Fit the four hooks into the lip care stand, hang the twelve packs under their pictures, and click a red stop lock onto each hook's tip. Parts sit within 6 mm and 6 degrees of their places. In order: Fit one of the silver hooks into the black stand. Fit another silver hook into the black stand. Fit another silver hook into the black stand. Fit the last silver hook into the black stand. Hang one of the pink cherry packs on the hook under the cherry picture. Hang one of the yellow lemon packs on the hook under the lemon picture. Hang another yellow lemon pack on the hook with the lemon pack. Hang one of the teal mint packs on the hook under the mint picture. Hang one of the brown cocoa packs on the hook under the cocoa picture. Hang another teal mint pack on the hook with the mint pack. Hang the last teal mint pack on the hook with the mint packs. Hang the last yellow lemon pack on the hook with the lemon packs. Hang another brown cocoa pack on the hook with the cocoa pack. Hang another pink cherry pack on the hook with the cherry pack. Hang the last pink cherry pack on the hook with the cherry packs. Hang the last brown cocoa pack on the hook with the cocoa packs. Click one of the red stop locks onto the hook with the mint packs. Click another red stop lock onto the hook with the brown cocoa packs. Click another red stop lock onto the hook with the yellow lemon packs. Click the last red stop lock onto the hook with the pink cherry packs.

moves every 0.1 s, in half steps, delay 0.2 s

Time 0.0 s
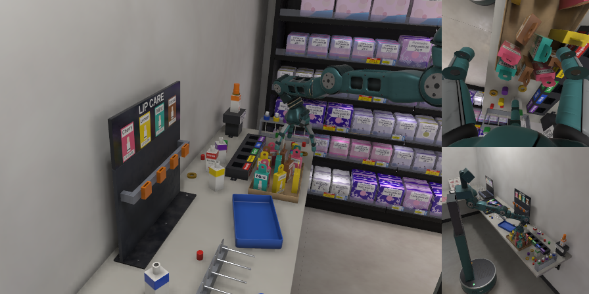C524 R582642580500600500412500548148t500416653i573542653m427542653e600565535

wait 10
R495498503502498501500
R470490516510490507500
R442480530519480512500t500503500i498499500m502499500e480504490
R435474526519478512500t500508500i493496500m507496500e481540479
R440474513516480509500t500512500i490494500m510494500e481540479
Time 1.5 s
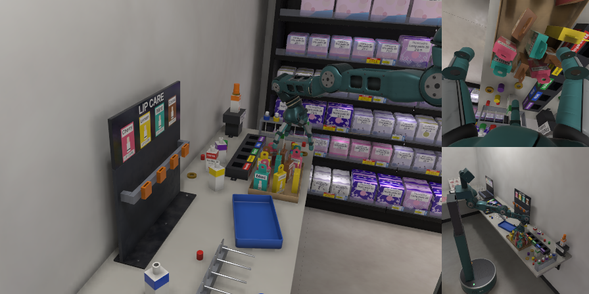C524 R575640584495600507409492541148t500417653i572542653m428542653e598564534

R441472507515480507500t500510500i491495500m509495500e478514483
R435474499513476506500t500507500i491495500m509495500
R426474488513470506500t500505500i491495500m509495500
R420478473511466504500t500505500i491495500m509495500
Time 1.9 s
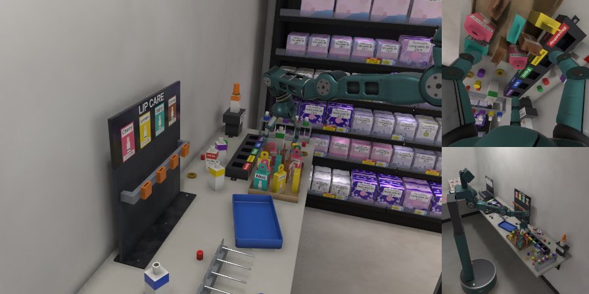C524 R564635586488598515405484528126t500429653i562536653m438536653e595569530

R421488459508466500500t500506500i491495500m509495500
R427492446505466497500t500507500i491495500m509495500
R432498435502466494500t500508500i490494500m510494500
R435502425498466493500t500508500i490494500m510494500
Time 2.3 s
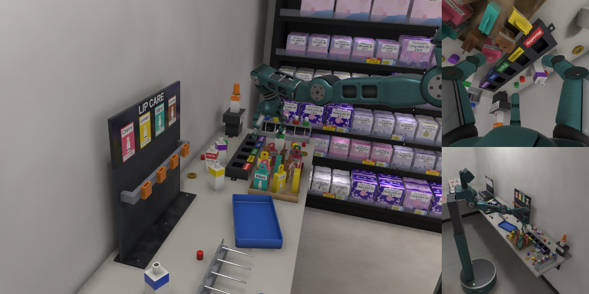C524 R545631578482597518402482499101t500437653i549528653m451528653e585572521

R439504420497466491500t500508500i490494500m510494500
R443506413497466489500t500508500i490494500m510494500
R444506409495466488500t500508500i489494500m511494500
R446508404495468490500t500511500i489494500m511494500
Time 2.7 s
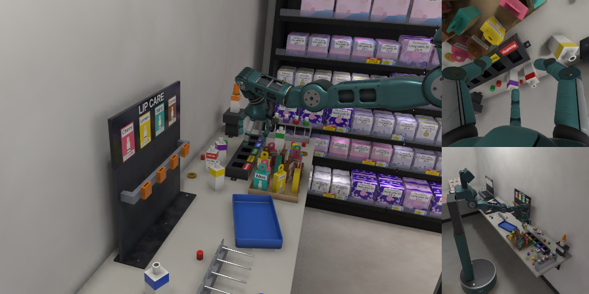C524 R532632561485598513404489474075t500448653i537521653m463521653e578574511

R451508401495468490500t500512500i489493500m511493500
R454508398493468489500t500513500i489493500m511493500
R459506397493468489500t500513499i489493499m511493499
R459504397494470492500t500513499i494497499m506497499
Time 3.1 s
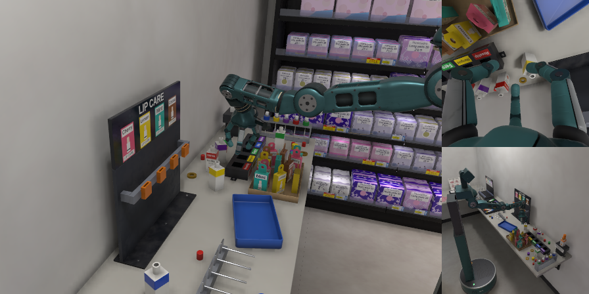C524 R521634539491599505412495452045t500462653i524514653m476514653e570573499

R461504396495472494500t500513500i496497500m505497500
R459500395494474498500i499500500m501500500
R461498396494476500500t500504498i490494496m510494496
R458494399494478505500t500501500i499499500m501499500
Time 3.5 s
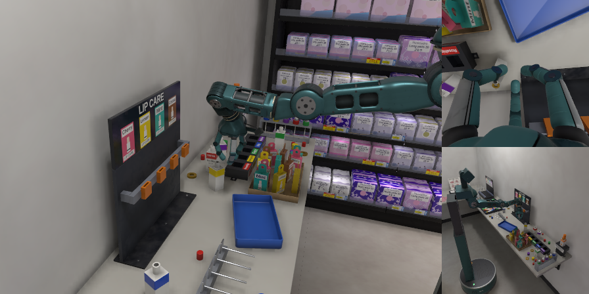C524 R513634517495600500424497435024t500478653i517510653m483510653e565572487

R456490400495482509500t500504499i496498498m504498498
R454486406495486515500t500512495i489494493m511494493
R454480412497488518500t500500501i503502501m497502501
R455478423498490520500t500497502
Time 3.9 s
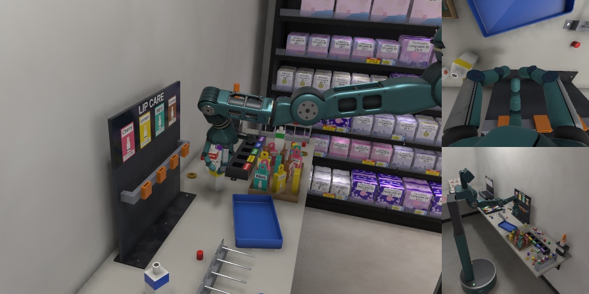C524 R503632495489599496434490425009t500484650i510506649m491505649e563572475

R456474434497494522500
R460478448498496520500t500499501
R464480462498496518500
R477486480498498512500
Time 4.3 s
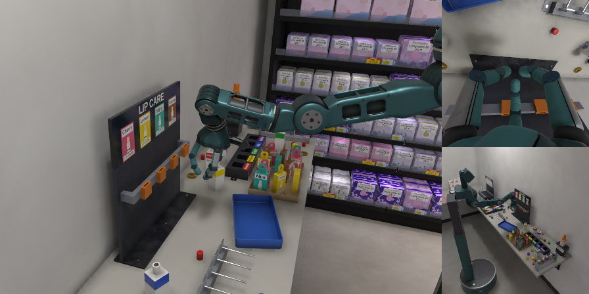C524 R493627481475597494441480422020t500482652i516509652m485509652e563574468

hold
hold
R499500502
hold
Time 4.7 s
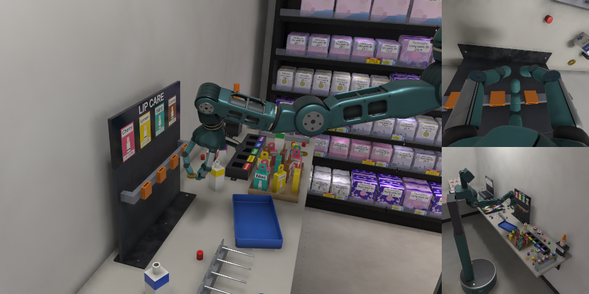C524 R490626478470595493443476422020t500482653i516509652m484509652e563574466

hold
hold
R500494500e500496500
R500480500e500482500
R500464500e500468500
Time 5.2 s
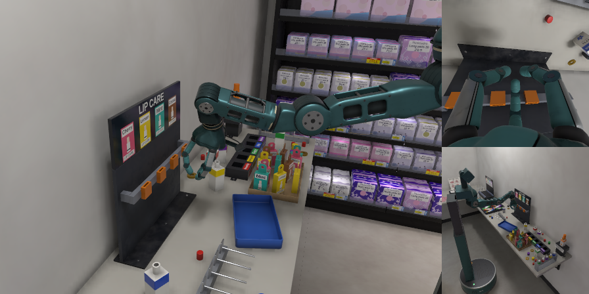C524 R490625478470595493443476422020t500482653i516509652m484509652e563573466

R500452500e500460500
R502456501e500462500
R502460501e500462500
R500460500e500460500
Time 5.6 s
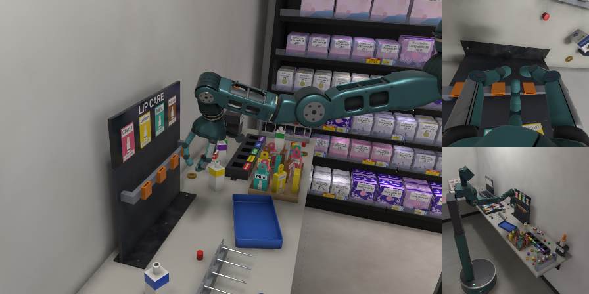C524 R490616478470595493443476422020t500482653i516509652m484509652e562566466

R500462500e500462500
R500462500e500462500
R500464500e500462500
R500464500e500464500
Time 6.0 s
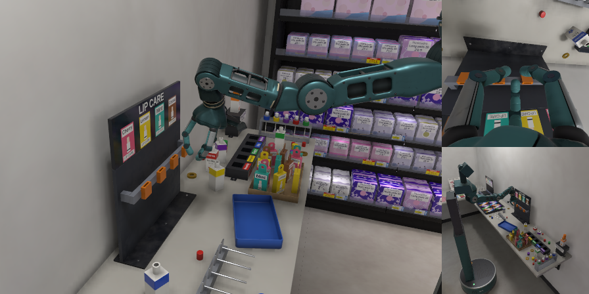C524 R490608478470595493443476422020t500482653i516509652m484509652e563558466

R500466500e500466500
R500468500e500468500
R500478500e503470499
Re503482499
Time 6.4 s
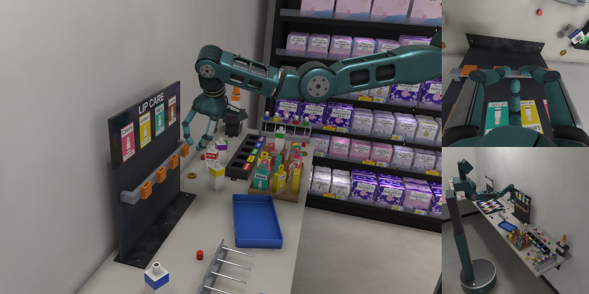C524 R490601478470595493443476422020t500482653i516509652m484509652e562550466

hold
hold
hold
hold
